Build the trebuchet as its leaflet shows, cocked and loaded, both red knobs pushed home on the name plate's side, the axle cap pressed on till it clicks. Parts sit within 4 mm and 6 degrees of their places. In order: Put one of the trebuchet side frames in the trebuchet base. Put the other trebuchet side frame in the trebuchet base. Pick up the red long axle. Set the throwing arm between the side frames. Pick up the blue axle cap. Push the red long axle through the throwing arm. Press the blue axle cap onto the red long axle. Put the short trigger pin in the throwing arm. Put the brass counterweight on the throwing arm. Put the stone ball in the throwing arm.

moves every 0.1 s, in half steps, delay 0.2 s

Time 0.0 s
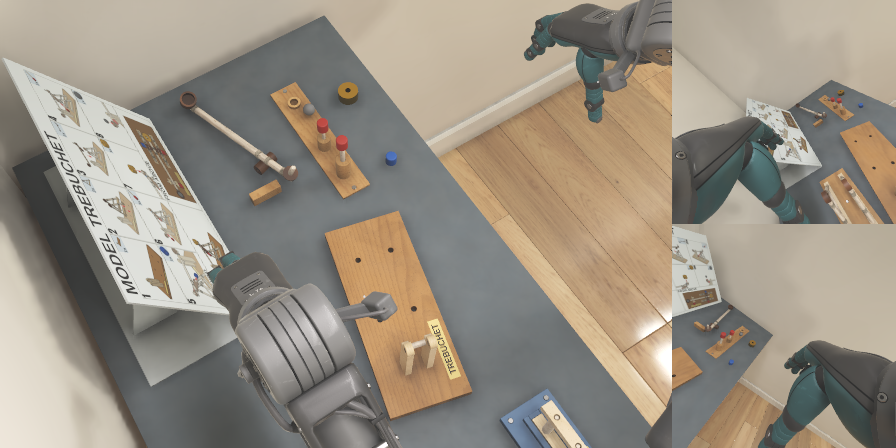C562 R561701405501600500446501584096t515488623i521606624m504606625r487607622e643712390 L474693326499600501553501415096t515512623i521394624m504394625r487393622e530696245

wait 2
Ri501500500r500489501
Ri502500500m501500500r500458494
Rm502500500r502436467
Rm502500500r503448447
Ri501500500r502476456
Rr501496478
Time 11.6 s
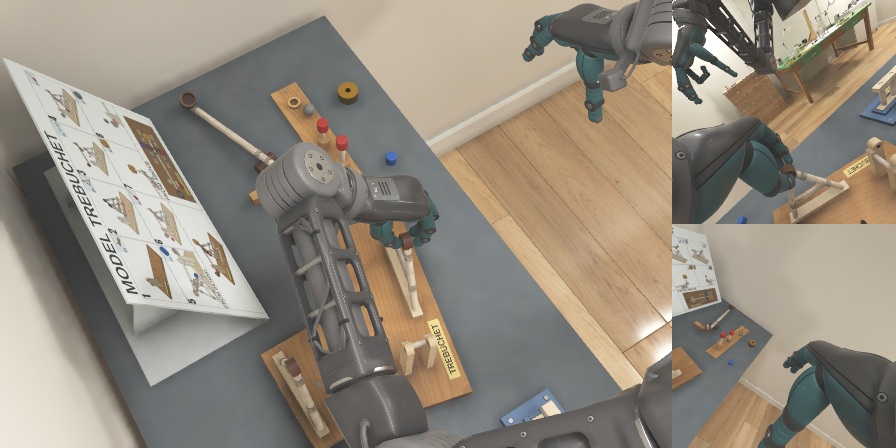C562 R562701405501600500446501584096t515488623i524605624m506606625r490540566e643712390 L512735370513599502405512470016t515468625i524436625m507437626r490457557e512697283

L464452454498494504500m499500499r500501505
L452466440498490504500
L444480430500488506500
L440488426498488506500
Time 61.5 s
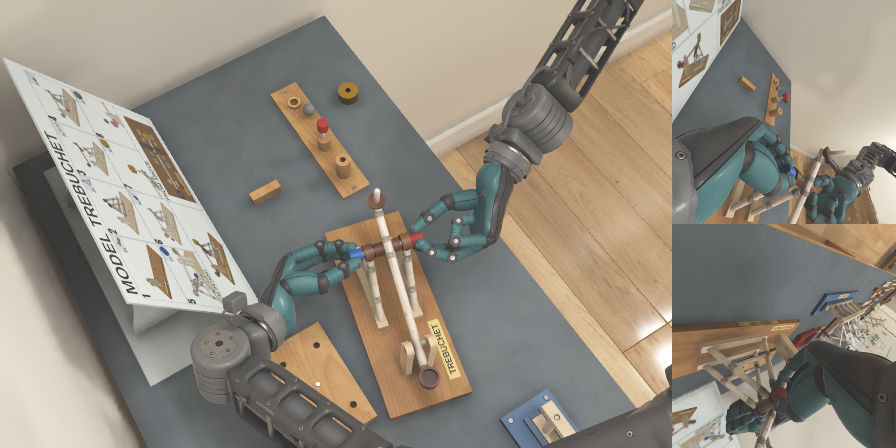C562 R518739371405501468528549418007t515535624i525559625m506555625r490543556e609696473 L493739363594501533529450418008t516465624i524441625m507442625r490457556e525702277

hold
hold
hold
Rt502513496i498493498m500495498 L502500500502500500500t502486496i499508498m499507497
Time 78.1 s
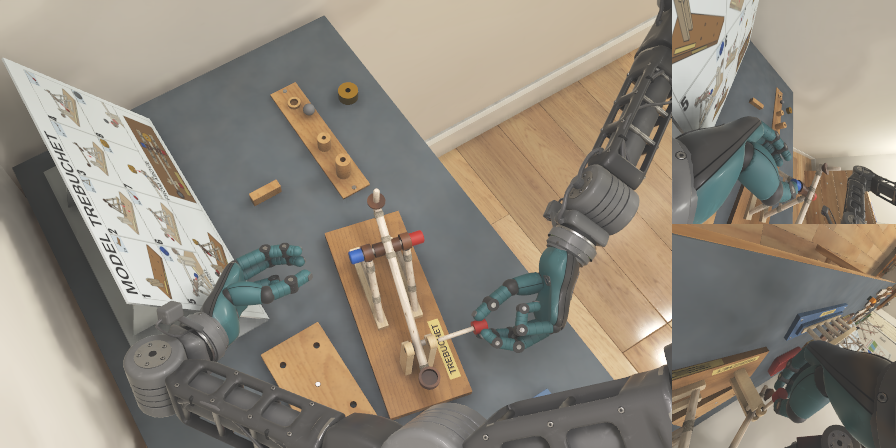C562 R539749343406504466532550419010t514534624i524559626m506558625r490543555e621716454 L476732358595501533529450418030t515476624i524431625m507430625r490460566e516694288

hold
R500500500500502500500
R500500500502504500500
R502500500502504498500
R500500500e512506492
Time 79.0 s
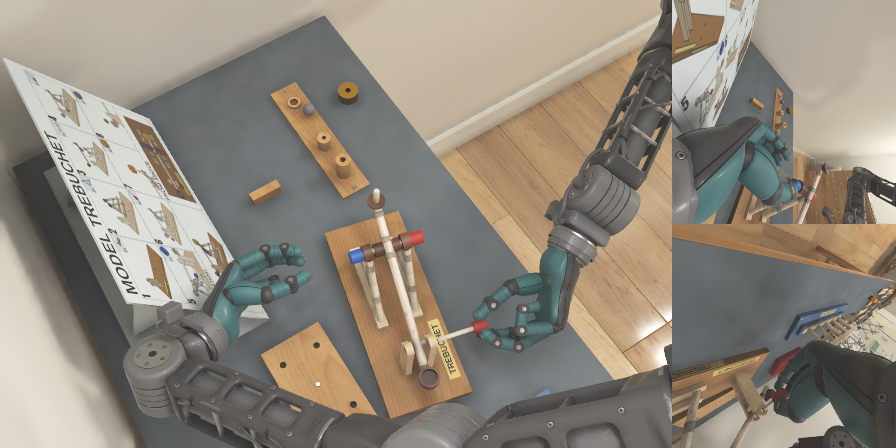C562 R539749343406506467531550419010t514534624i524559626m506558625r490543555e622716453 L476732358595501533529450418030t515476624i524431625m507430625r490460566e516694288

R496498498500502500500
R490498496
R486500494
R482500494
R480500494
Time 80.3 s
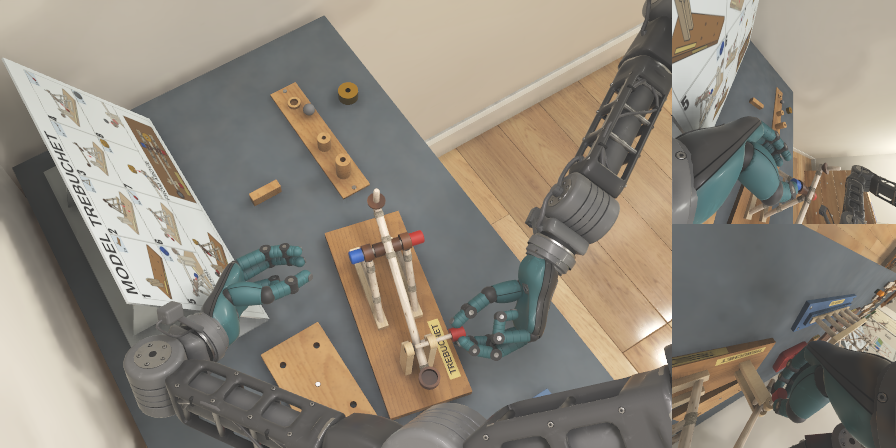C562 R531749341405506468531550419010t515534624i524559626m506558625r490543555e615717450 L476732358595501533529450418030t515476624i524431625m507430625r490460566e516694288

R490500496
R484500494
R482500494
R482500494
R484500496
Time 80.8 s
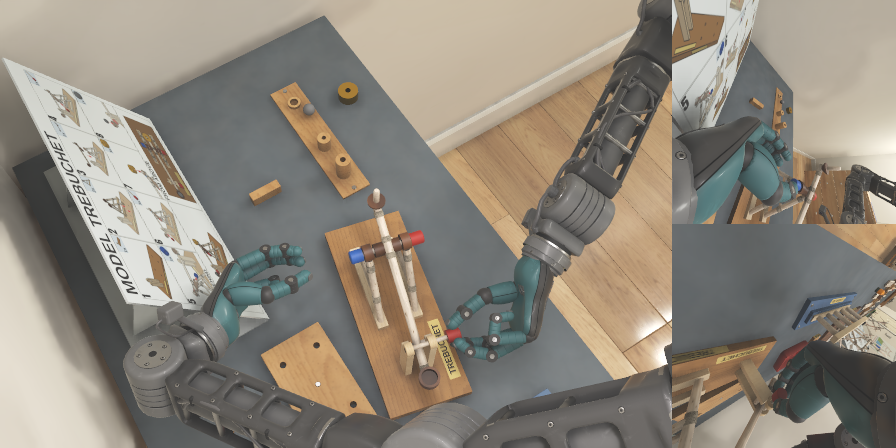C562 R529749340406506468531550419010t515534624i524559626m506558625r490543555e613717450 L476732358595501533529450418030t515476624i524431625m507430625r490460566e516694288

hold
hold
R500500500
hold
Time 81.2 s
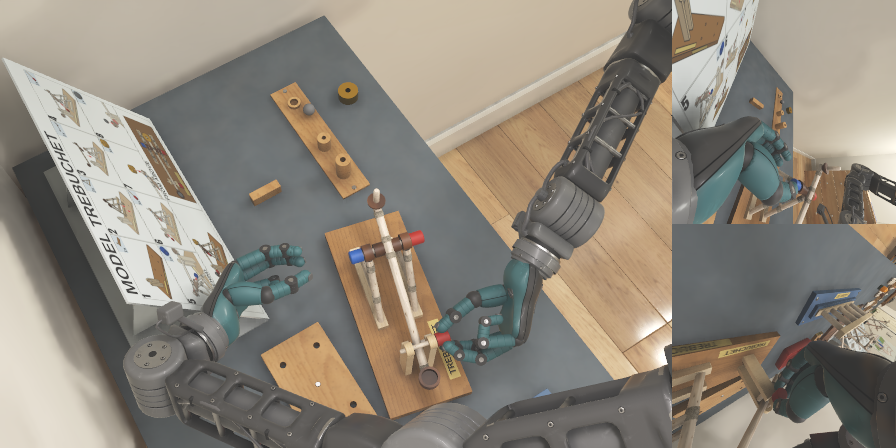C562 R526749339406506468531550419010t515534624i524559626m506558625r490543555e610717449 L476732358595501533529450418030t515476624i524431625m507430625r490460566e516694288

hold
hold
Rt501508498i499493497
R500500500498500498500t500503499i500498499m500499500
Rt500499500i500501500m500501500
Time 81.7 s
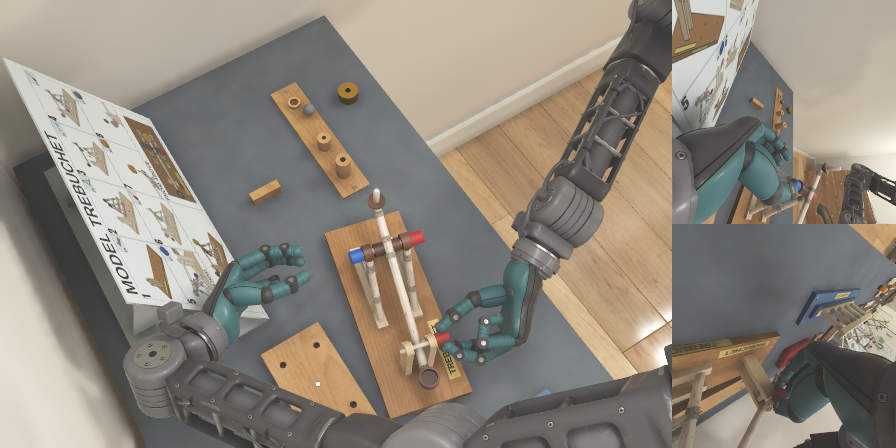C562 R526749339406506468531550419010t515534624i524559626m506558625r490543555e610717449 L476732358595501533529450418030t515476624i524431625m507430625r490460566e516694288

R500500500502500500500t500497500i499503500m500503500
Rt500495500i500505500m500506500
R504498500t501483500i500517499m500519500r500498505
R518500506t501483500i500519499m500519500r500499505
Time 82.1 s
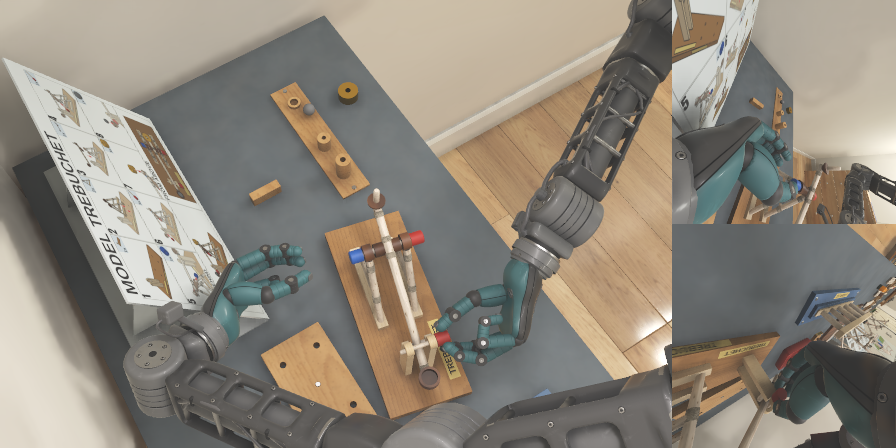C562 R526749339406507468531550419014t514531624i524561626m506560625r490543555e610717449 L476732358595501533529450418030t515476624i524431625m507430625r490460566e516694288

R534500514t501488500i499514500r500499505
R546500532498504494500t500495500i500505500r500499506
R544500550494510488500
R520500568492516478500r500499504
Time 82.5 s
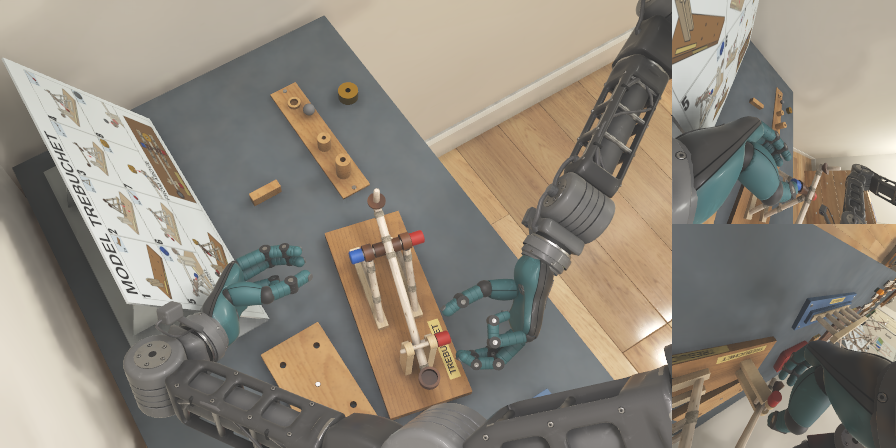C562 R531748341406507468531549419049t515515624i524580626m506579625r490541561e613717451 L476732358595501533529450418030t515476624i524431625m507430625r490460566e516694288

R492500582490520470500r500500502
R470498592488524466500
R462498596486528464500
R458498598484528462500
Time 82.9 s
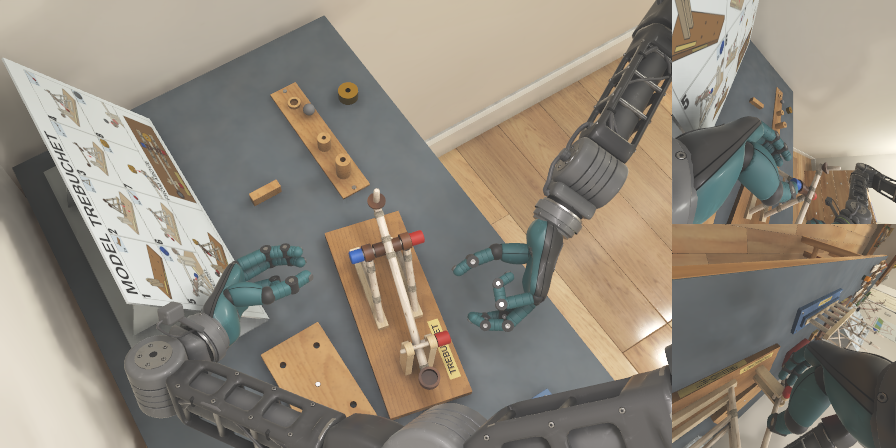C562 R534749357405523479529539412051t515514624i524579625m506580625r490540566e621712459 L476732358595501533529450418030t515476624i524431625m507430625r490460566e516694288

R456500598486528460500
R454500600486528460500
R456500600486528460500
R456500600486528460500
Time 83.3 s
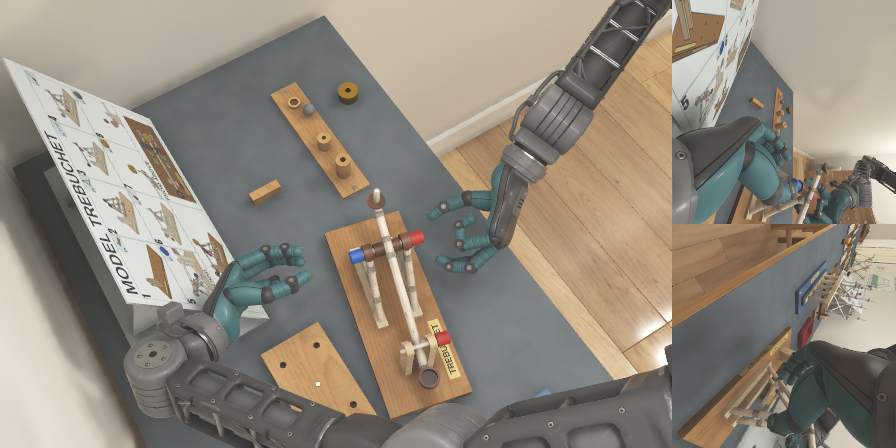C562 R525750378413548495518522404051t515514624i524579625m506580625r490540566e619703470 L476732358595501533529450418030t515476624i524431625m507430625r490460566e516694288

R454500600486528460500
R454502600486528460500e476454524
R454502600486528460500e478464516
R454502602486528460500
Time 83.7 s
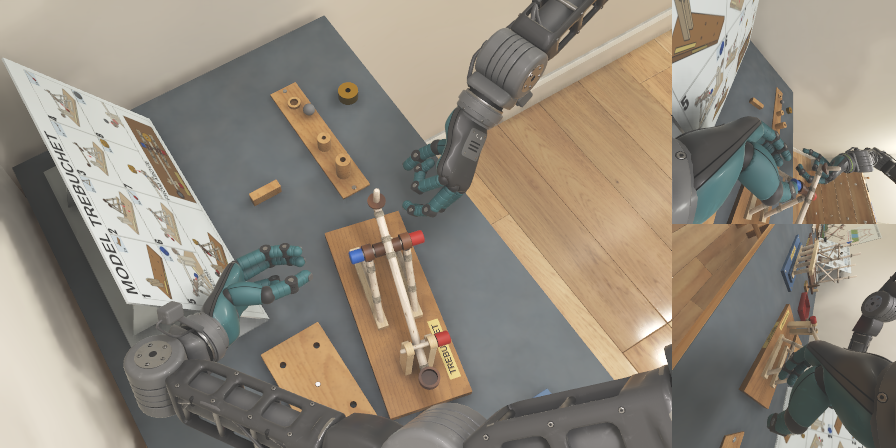C562 R516751401430572505502509400051t515514624i524579625m506580625r490540566e613690478 L476732358595501533529450418030t515476624i524431625m507430625r490460566e516694288

R454500602484528460500
R454502602484528460500
R454504602486528460500
R452502602486528460500
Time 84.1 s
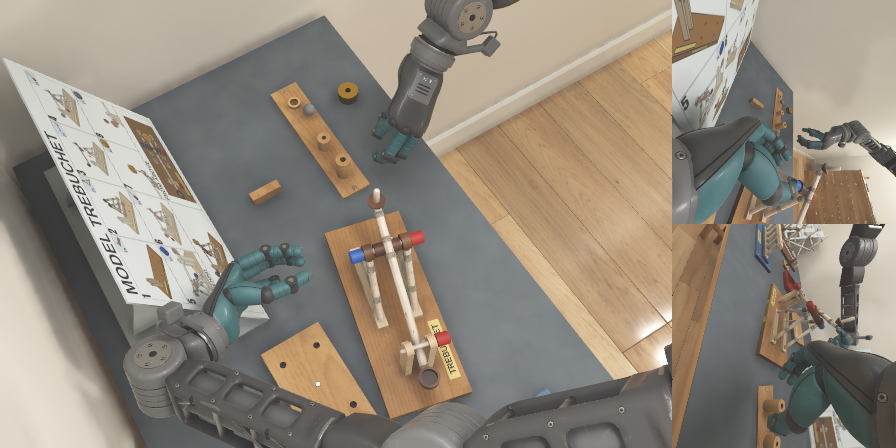C562 R507752423456589508483500402051t515514624i524579625m506580625r490540566e608684481 L476732358595501533529450418030t515476624i524431625m507430625r490460566e516694288

R452502600486528460500
R458508592488526464500
R464518582490524468500
R474538560492518476500
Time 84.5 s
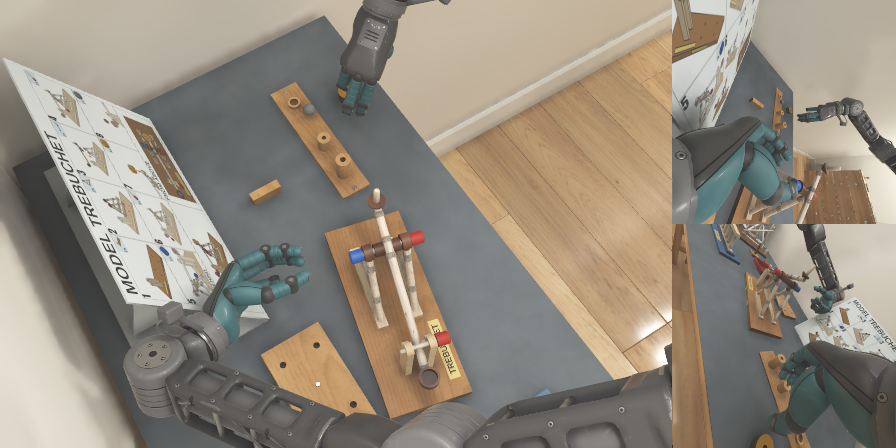C562 R498753444485599504463498407051t515514624i524579625m506580625r490540566e598683478 L476732358595501533529450418030t515476624i524431625m507430625r490460566e516694288

R482554540496510484500
R492552520500506492500
R498538506
R502520502
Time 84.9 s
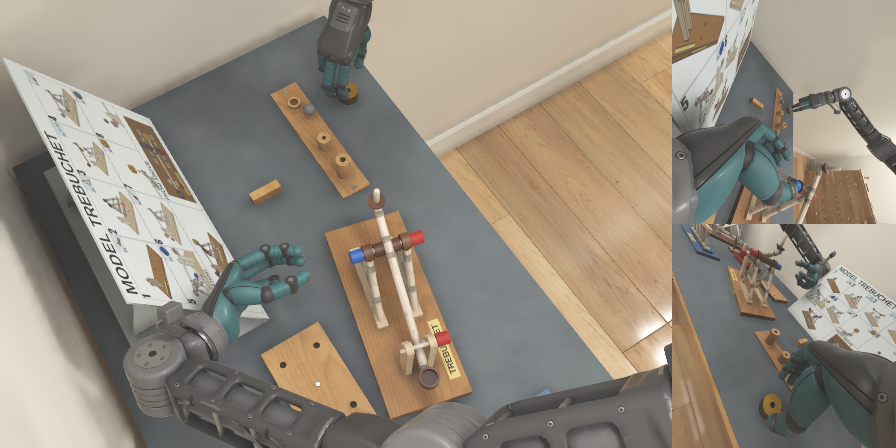C562 R494761455501600499453500412051t515514624i524579625m506580625r490540566e586685470 L476732358595501533529450418030t515476624i524431625m507430625r490460566e516694288

hold
hold
hold
R498514500500500502500t500504500i500496500m500496500
R496526502t500505500i499498500m500498500
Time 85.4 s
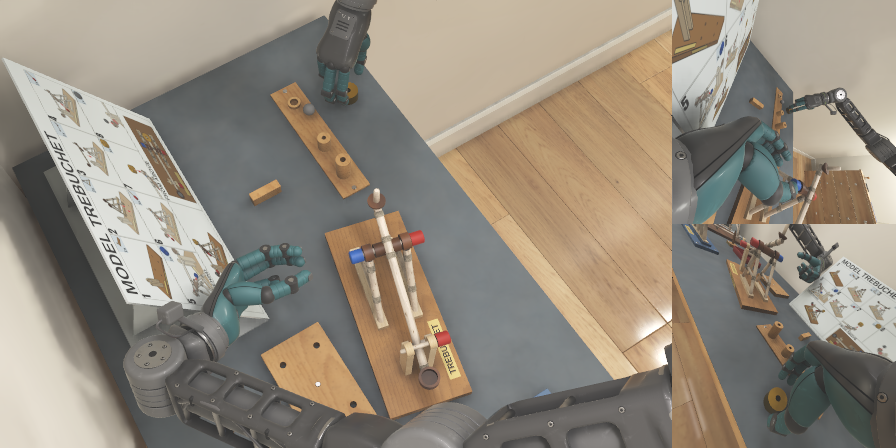C562 R494765456501600500452500412051t515514624i524579625m506580625r490540566e585687468 L476732358595501533529450418030t515476624i524431625m507430625r490460566e516694288

R496526500t500503500i500497500m500497500
R498518500t500504500i500498500m500498500
Rt500499500i500499500m501500500
R500502500t500499500m500499500
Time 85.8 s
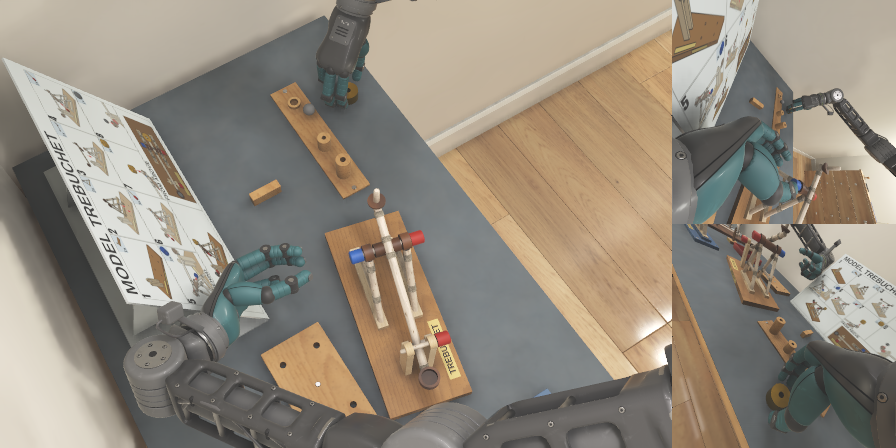C562 R493769456501600500452500412044t515518624i524577626m506577625r490540566e583688465 L476732358595501533529450418030t515476624i524431625m507430625r490460566e516694288

Rt500499500
hold
Rt500505500i500495500m500495500
hold
Rt500505500i500495500m500495500
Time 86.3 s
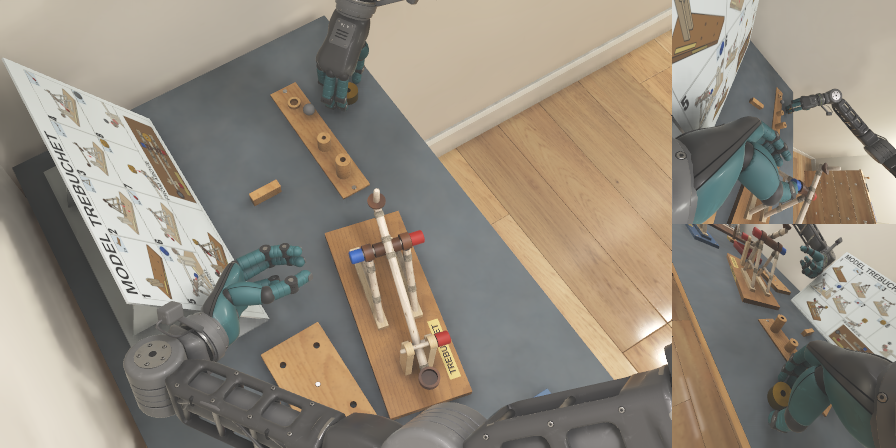C562 R493770456501600500452500412043t515517624i524576626m506575625r490540566e583689465 L476732358595501533529450418030t515476624i524431625m507430625r490460566e516694288

Rt500504500i500494500m500495500
Rt500504500i500495500m500495500
Rt500504500i500494500m500495500
Rt500502500i500498500m500499500
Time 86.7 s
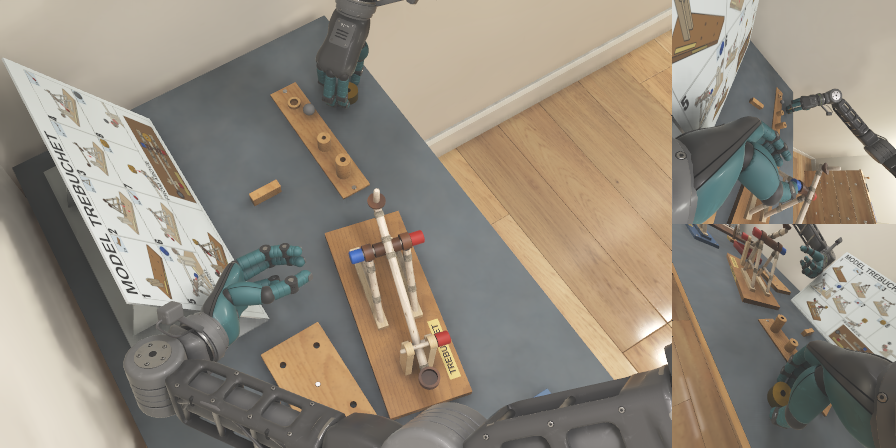C562 R493770456501600500452500412032t515523624i524570626m506570625r490540566e583689465 L476732358595501533529450418030t515476624i524431625m507430625r490460566e516694288

Rt500506499i500497499m500498499r500500499
Rt501511497i499495498m500497498r500500497
Rt501512497m500495498
R500498500t501513497i499493498m500494498r500500497
R500484498r500500497
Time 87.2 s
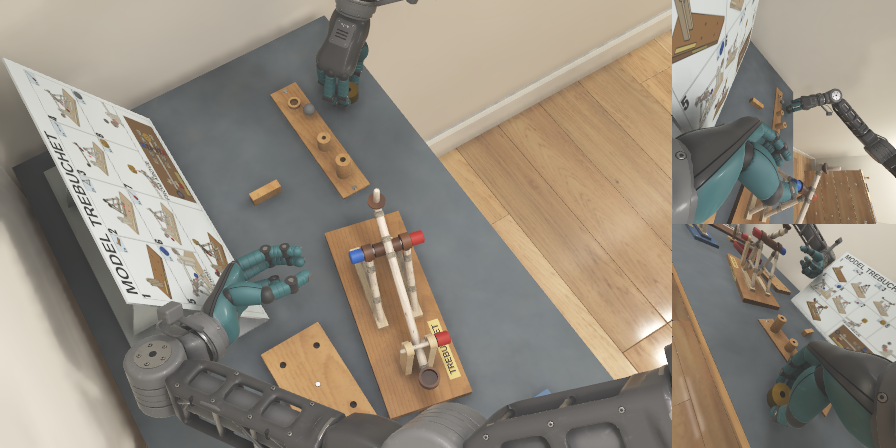C562 R493770456501600500452500412028t515524625i524567626m506568625r490540565e583689465 L476732358595501533529450418030t515476624i524431625m507430625r490460566e516694288

R500468498e510482522
R500448490r500500497
R502436478
R504428456r500501497
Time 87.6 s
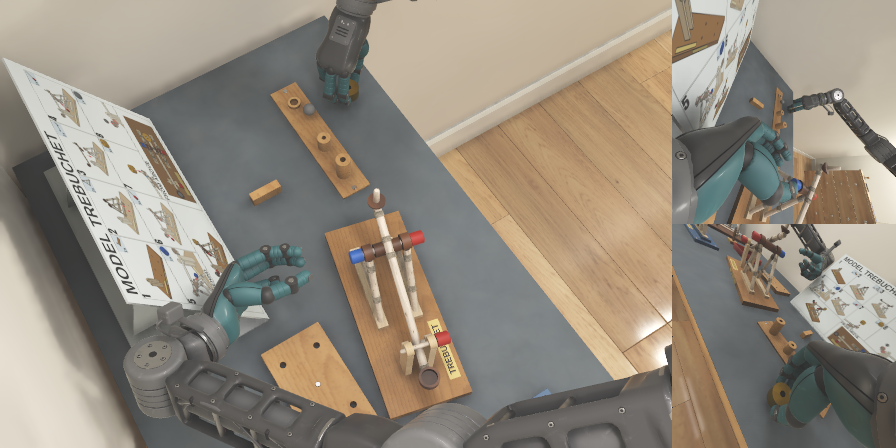C562 R493767455500600500452500412027t515525624i524567625m506567625r490540561e584687467 L476732358595501532529450418030t515476624i524431625m507430625r490460566e516694288

R508428438
R508430424
R510434418r500501498
R510436416498500500500e504476514
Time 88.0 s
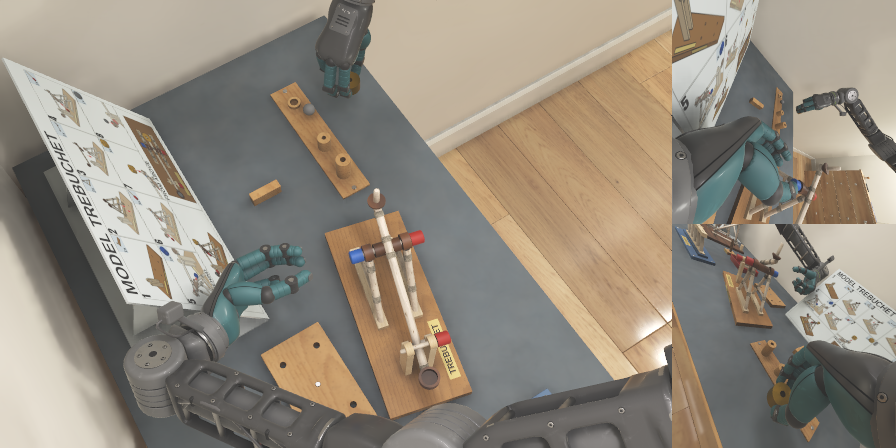C562 R494753447501600500452500412027t515525624i524567625m506567625r490541558e589682473 L476732358595501533529450418030t515476624i524431625m507430625r490460566e516694288

R510438418e498474510
R510438418
R510438416
R510438414
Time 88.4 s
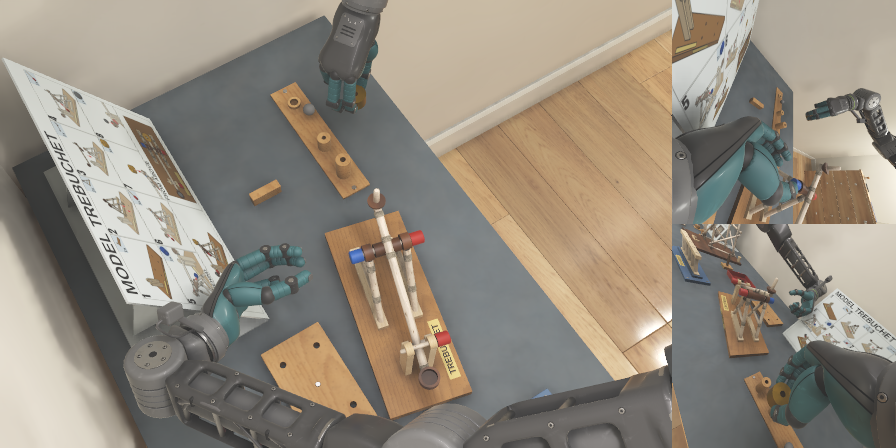C562 R496739429500600500452500412027t515525624i524567625m506567625r490542556e590677476 L476732358595501533529450418030t515476624i524431625m507430625r490460566e516694288

R510438416
R510438416
R510438416e470476490
R510438416
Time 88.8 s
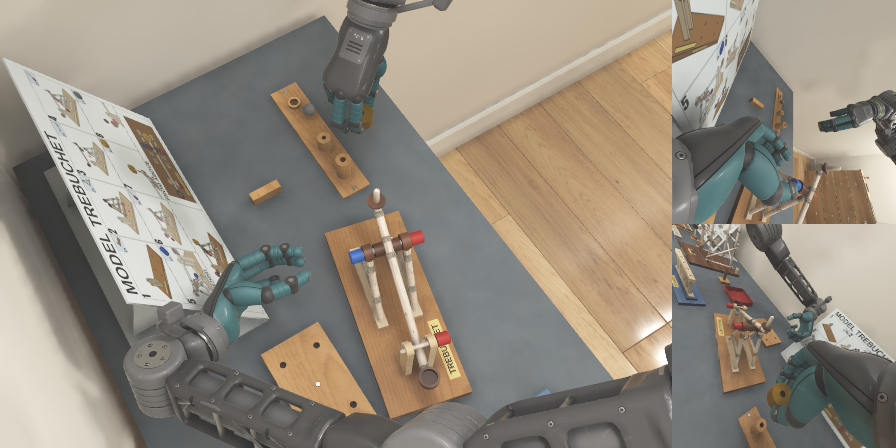C562 R499726411501600500452500412027t515525624i524567625m506567625r490542556e587674476 L476732358595501532529450418030t515476624i524431625m507430625r490460566e516694288

R510440420
R510446426498500500500
R508456432
R508474438
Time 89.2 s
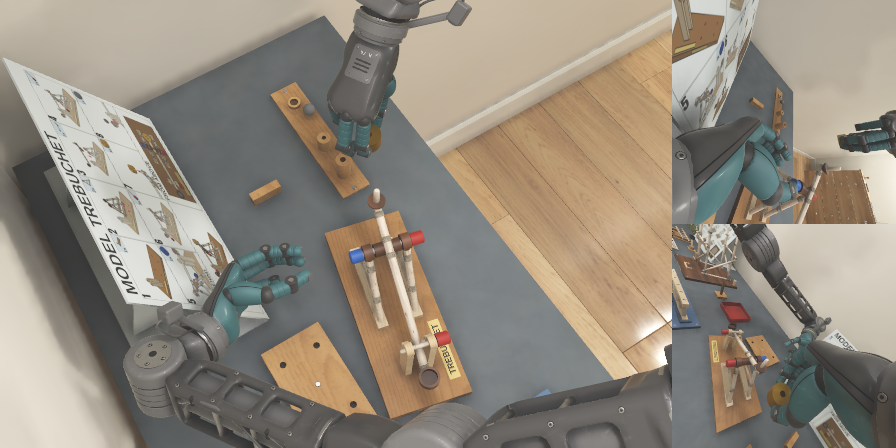C562 R501713394501600500452500412027t515525624i524567625m506567625r490542556e579669473 L476732358595501532529450418030t515476624i524431625m507430625r490460566e516694288

R506494444
R504512466
R502520486
R500516498
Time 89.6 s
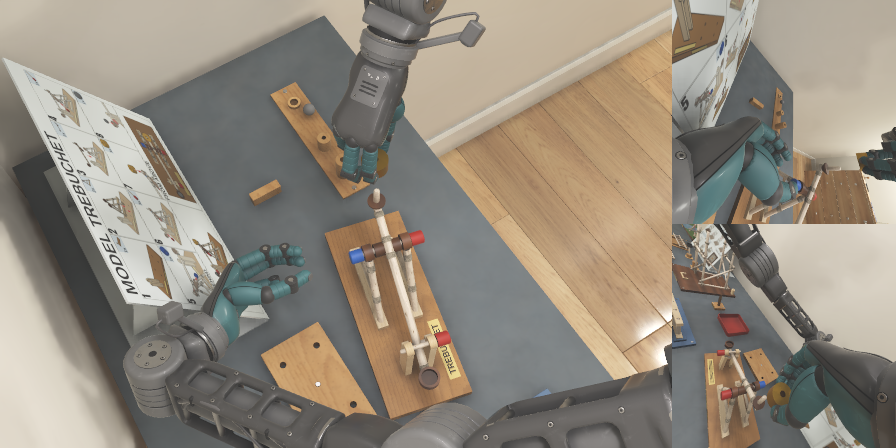C562 R503707380501600499452500412027t515525624i524567625m506567625r490542556e573668468 L476732358595501532529450418030t515476624i524431625m507430625r490460566e516694288

R500506500
hold
hold
R500512500
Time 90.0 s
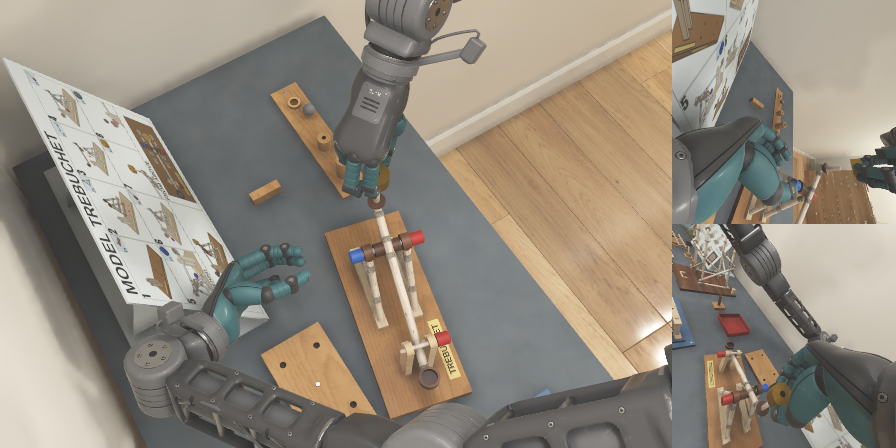C562 R503710378501600499452500412027t515525624i524567625m506567625r490542556e573669467 L476732358595501532529450418030t515476624i524431625m507430625r490460566e516694288

R500524500502500500500
R502526500
R502518500
hold
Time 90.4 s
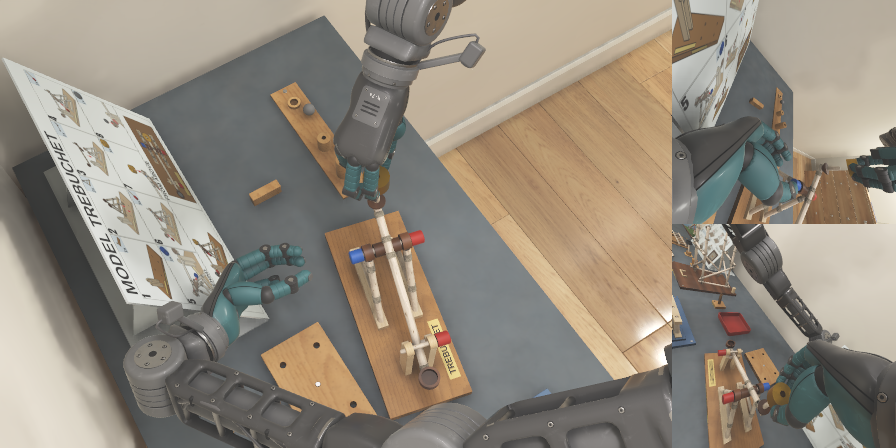C562 R503713378501600500452500412027t515525624i524567625m506567625r490542556e573671467 L476732358595501533529450418030t515476624i524431625m507430625r490460566e516694288

R500502502t502512497r500501500
hold
hold
hold
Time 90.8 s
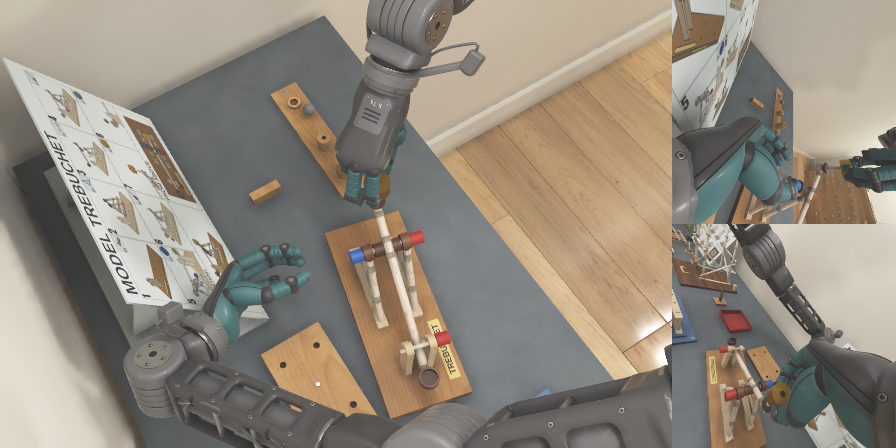C562 R503715379501600500452500412027t515525624i524567625m506567625r490542556e573672467 L476732358595501533529450418030t515476624i524431625m507430625r490460566e516694288

R498504498502500500500
R498508498
R498512498
R500518500e502502500
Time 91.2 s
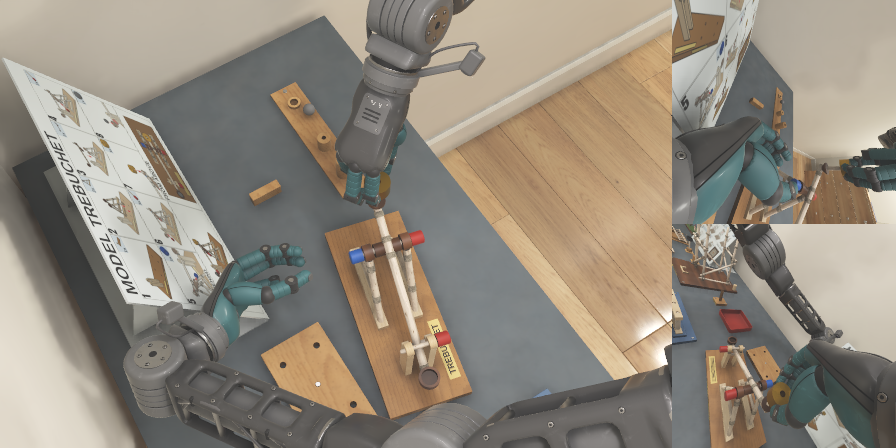C562 R503716379501600501452501412027t516525624i524567625m506567625r490543556e573672466 L476732358595501533529450418030t515476624i524431625m507430625r490460566e516694288

R500522500e502502500
R500522500
R500520500
R500516500
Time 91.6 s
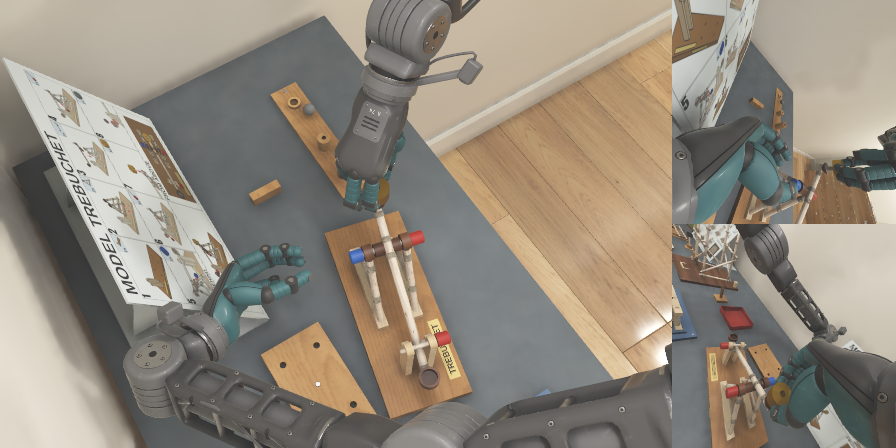C562 R503719379501600501452501412027t516525624i524567625m506567625r490543556e573672466 L476732358595501533529450418030t515476624i524431625m507430625r490460566e516694288

hold
hold
hold
hold
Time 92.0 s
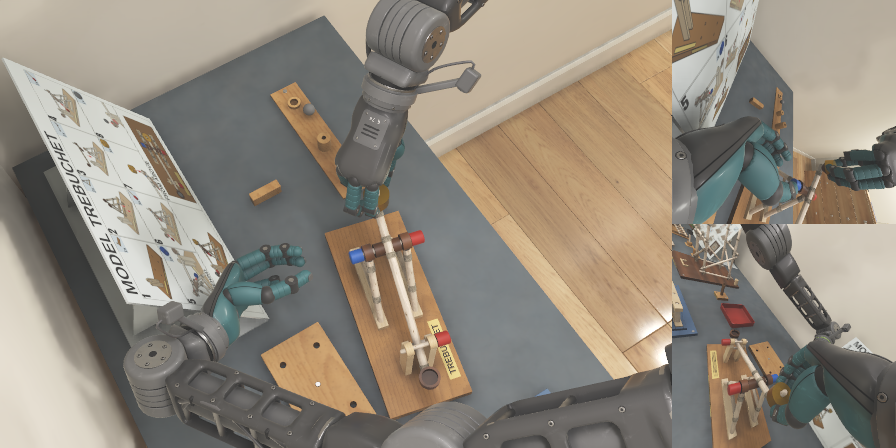C562 R503723378501600501452501412027t516525624i524567625m506567625r490543556e574674466 L476732358595501532529450418030t515476624i524431625m507430625r490460566e516694288

R500500500t501506499i499496499m500497499
R500500500500502500500t501500500i500499500m500499500
Rt500498500i500502500m500502500
R500494500500498500500t500496500i500505500m500505500
R500480500t499492500i500510500m500510500r500499502
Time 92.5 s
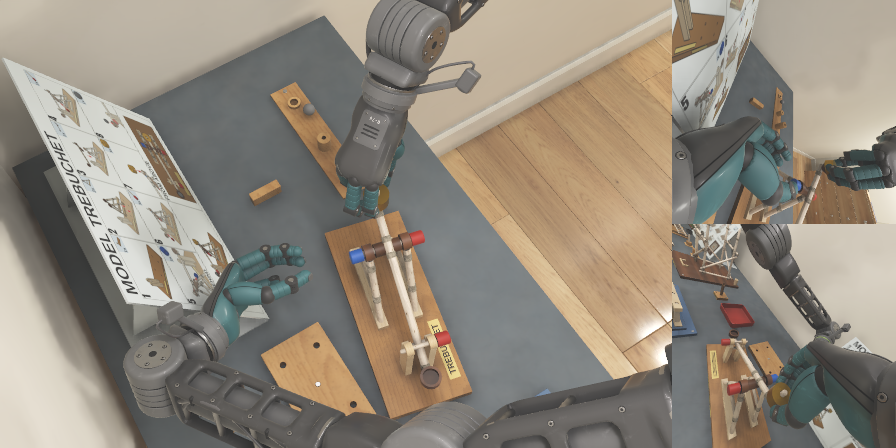C562 R503723378501600501451501413028t516524624i524567625m506567625r490543556e574674466 L476732358595501533529450418030t515476624i524431625m507430625r490460566e516694288

R498462502r500498506
R496444514500502500500t499496500i500505500r500497507
R490438530500504500500r500498506
R480460558500506500500r500499504
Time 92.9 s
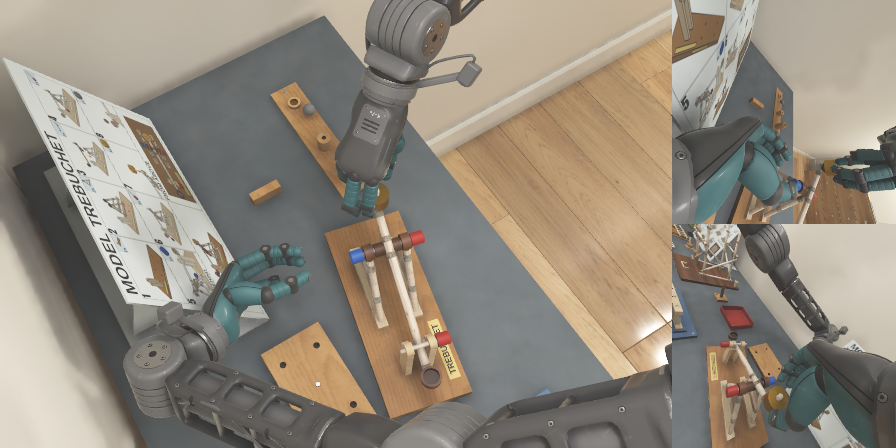C562 R503719379501600501452501412044t515517624i524576625m506576625r490542558e573672466 L476732358595501533529450418030t515476624i524431625m507430625r490460566e516694288

R468492582500508500500r500500503
R466522594500510500500
R466540596500510500500e526506520
R466550594500510500500e524508516
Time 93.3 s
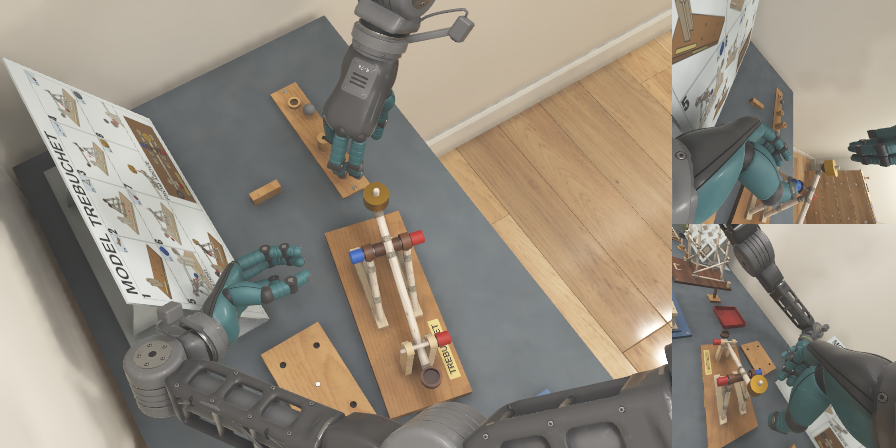C562 R499710390500600501448501414046t515516624i524577625m506577625r490540565e576669470 L476732358595501533529450418030t515476624i524431625m507430625r490460566e516694288

R464552592500512500500
R466554590500512500500
R468556590500510500500
R468558590500510500500
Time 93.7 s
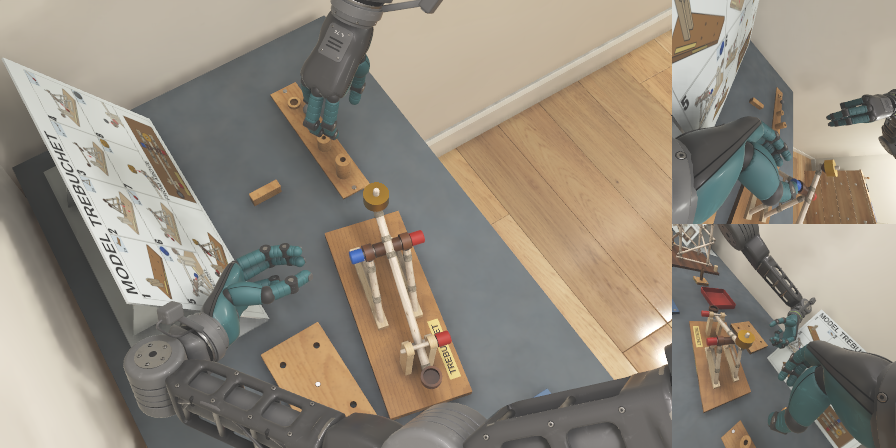C562 R491720410501600500442501419046t515516624i524577625m506577625r490540566e581671474 L476732358595501533529450418030t515476624i524431625m507430625r490460566e516694288

R468560588500510500500
R468566584502508500500
R470572578502508500500
R474580570500508502500
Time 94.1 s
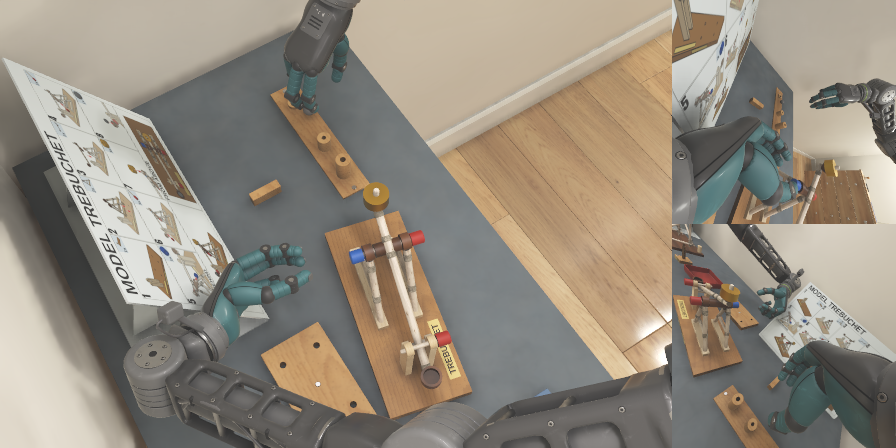C562 R484732429501600500436500423046t515516624i524577625m506577625r490540566e583675473 L476732358595501533529450418030t515476624i524431625m507430625r490460566e516694288

R480588560500508502500e480526472
R486588540
R490578522502502500500
R496560508
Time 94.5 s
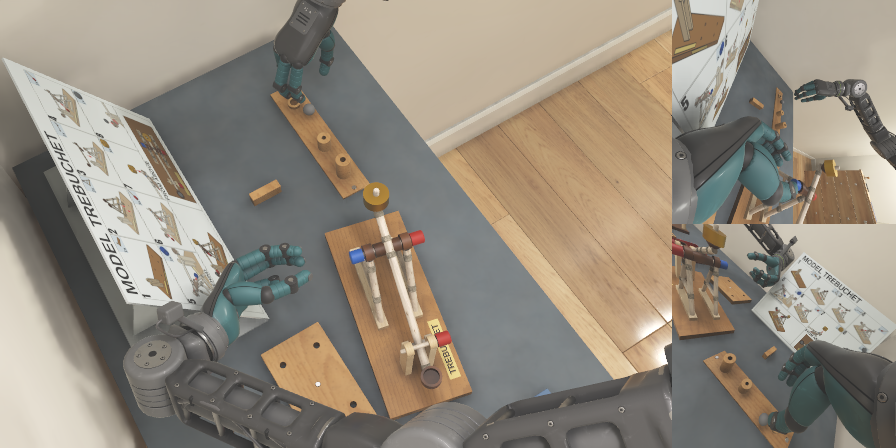C562 R479749444501600499432500427046t515516624i524577625m506577625r490540566e579681467 L476732358595501532529450418030t515476624i524431625m507430625r490460566e516694288

R500540504
R500518502
R500506500
hold
